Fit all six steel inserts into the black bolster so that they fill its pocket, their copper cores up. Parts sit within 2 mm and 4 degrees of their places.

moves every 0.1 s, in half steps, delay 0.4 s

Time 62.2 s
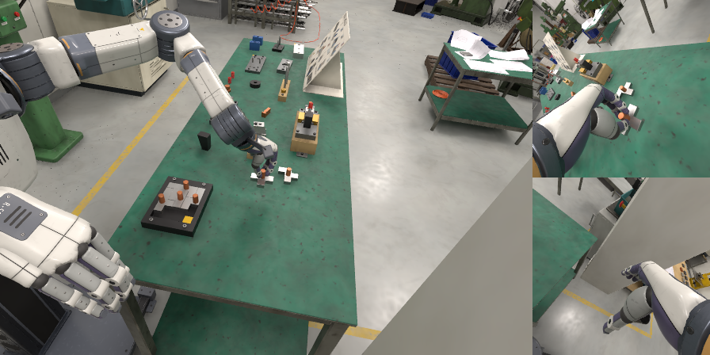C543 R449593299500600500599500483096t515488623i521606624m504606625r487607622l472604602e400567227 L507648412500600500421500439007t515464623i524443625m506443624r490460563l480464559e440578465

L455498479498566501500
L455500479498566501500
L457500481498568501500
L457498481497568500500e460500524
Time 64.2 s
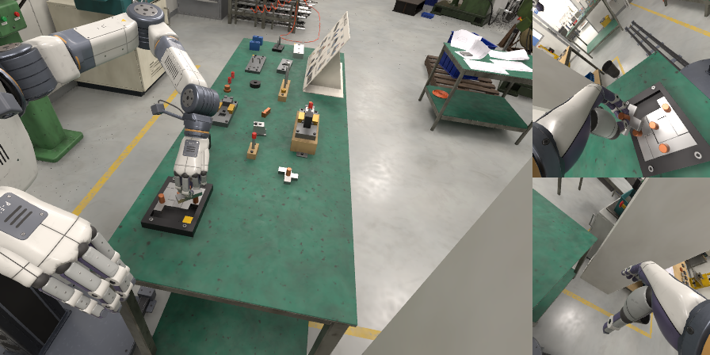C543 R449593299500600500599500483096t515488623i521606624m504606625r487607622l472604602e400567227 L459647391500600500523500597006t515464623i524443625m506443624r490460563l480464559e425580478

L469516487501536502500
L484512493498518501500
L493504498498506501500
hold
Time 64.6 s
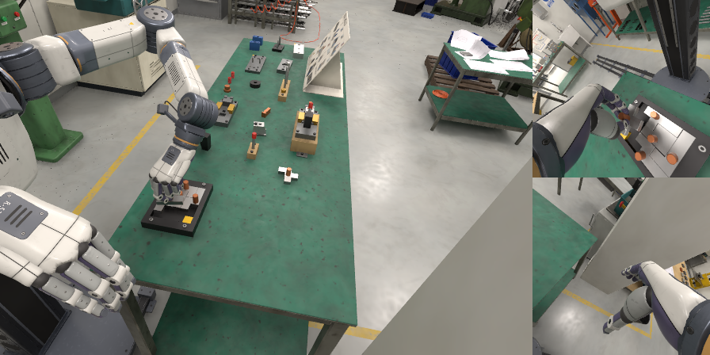C543 R449593299500600500599500483096t515488623i521606624m504606625r487607622l472604602e400567227 L448648385501600500564500577007t515464623i524443625m506443624r490460563l480464559e434579472

hold
L504506499502500503500
L509514498502500506500
L507526499
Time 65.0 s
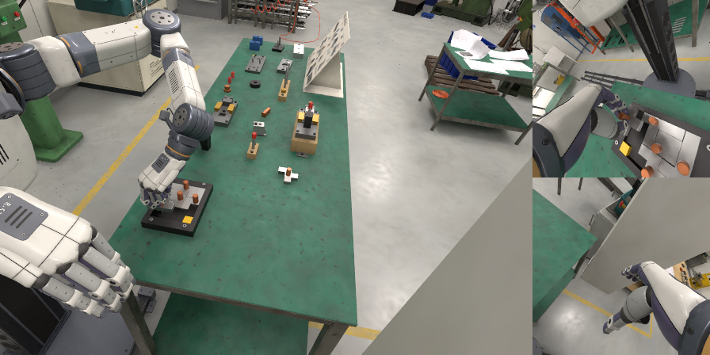C543 R449593299500600500599500483096t515488623i521606624m504606625r487607622l472604602e400567227 L445650384500600500573500568007t515464623i524443625m506443624r490460563l480464559e435580470

L503532500
L500526500
L499516498500500500500
L500510500
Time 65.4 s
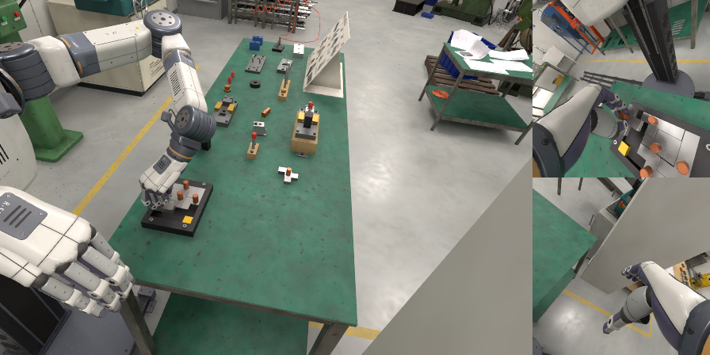C543 R449593299500600500599500483096t515488623i521606624m504606625r487607622l472604602e400567227 L446653384497600501573502568006t515464623i524443625m506443624r490460563l480464559e437582468

L500508500
L500504500
L500504500
hold
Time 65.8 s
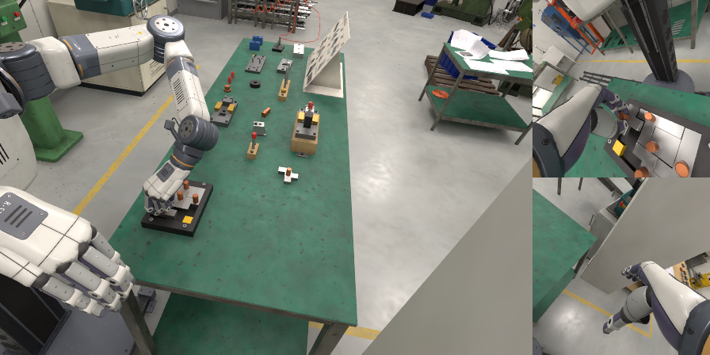C543 R449593299500600500599500483096t515488623i521606624m504606625r487607622l472604602e400567227 L446657384497600501573502568006t515464623i524443625m506443624r490460563l480464559e438583468

hold
hold
L497504500
L497508500
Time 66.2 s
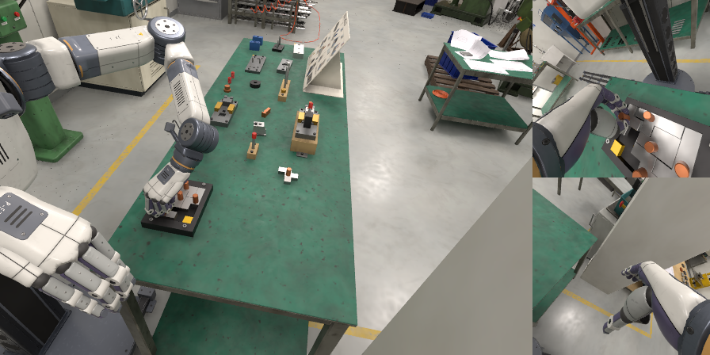C543 R449593299500600500599500483096t515488623i521606624m504606625r487607622l472604602e400567227 L446659384497600501573502568006t515464623i524443625m506443624r490460563l480464559e438584468

L497510500
L497508500
hold
hold
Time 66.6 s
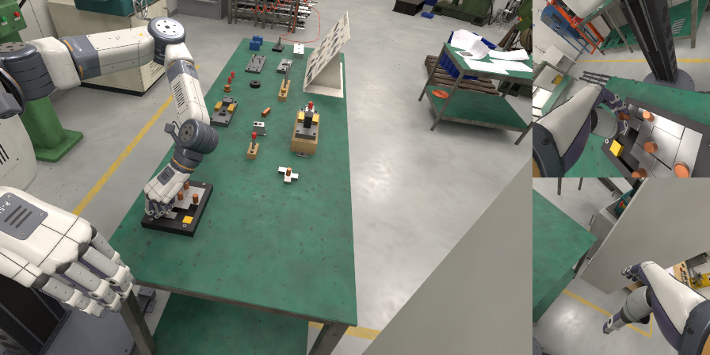C543 R449593299500600500599500483096t515488623i521606624m504606625r487607622l472604602e400567227 L446660384497600501573502568007t515464623i524443625m506443624r490460563l480464559e438585467

Lt501487496i498507498m500505498l500501501
Lt500496499i499502499m500502499
Lt500501500i500499500m500499500l500499500
Lt500503500i500497500m500497500l500499499
Lt500505500i500495500m500495500
Lt500508500i500491499m500491500r500500501l500499500
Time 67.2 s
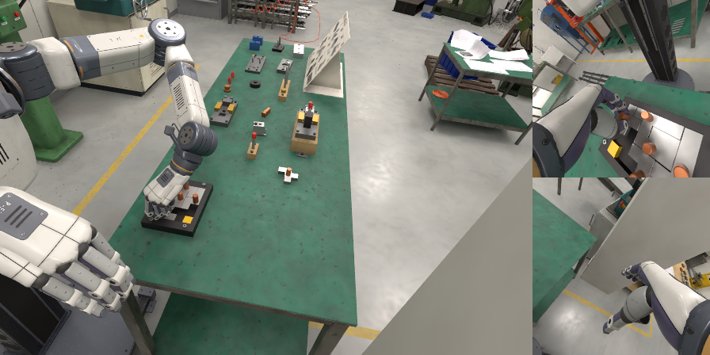C543 R449593299500600500599500483096t515488623i521606624m504606625r487607622l472604602e400567227 L445661384497600501573502568007t515464624i524443625m506443624r490460563l480465559e438585467

L500498500i500493500r500500502
L500482500t500503500i500496500m500495501l500498500
L503462500500498500500r500500502e494480505
L524452514500486500500e483476517
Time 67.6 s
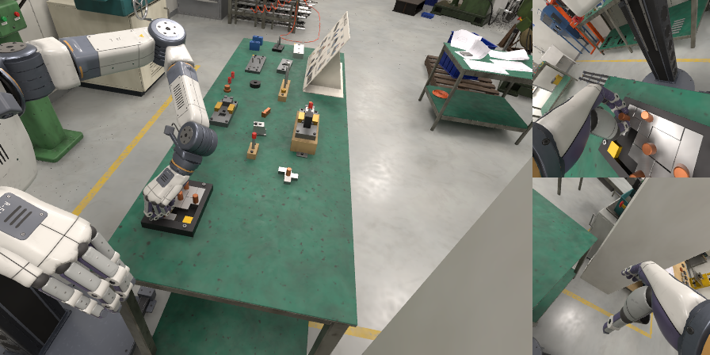C543 R449593299500600500599500483096t515488623i521606624m504606625r487607622l472604602e400567227 L445661384497600501573502568013t515468624i524440626m506440624r490460563l479464559e438585467

L553454532500468500500l500499500e470482527
L579470547500454500500e460490537
L591486556500446500500l500499501e462498533
L593496556502442499500
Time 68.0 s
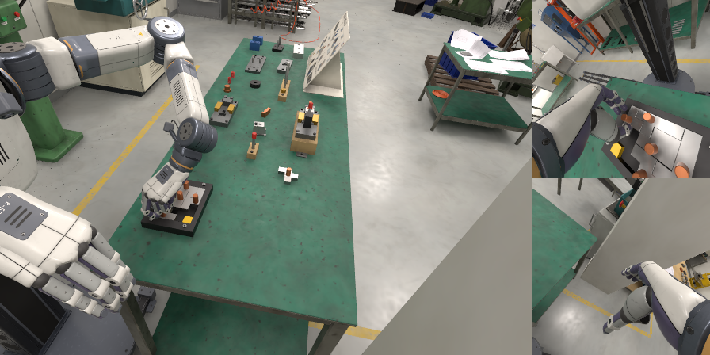C543 R449593299500600500599500483096t515488623i521606624m504606625r487607622l472604602e400567227 L445657384497600500573502568026t515474624i524433625m506433625r490460565l479463559e438583468

L594500553502438499500
L591500553500434497500
L588500552500436497500
L587500554502436499500e483492511
